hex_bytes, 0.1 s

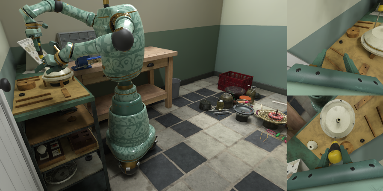R -682 170 1157, 2 100 -1, 15 -1 -99, 32. L -534 243 883, -88 47 12, 34 41 85, 56. Base. Camera 1237, -2 42 91, 100 5 0

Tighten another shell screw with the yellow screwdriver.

8038027CD7F97FC812FFF8008008008008008007E6800800800
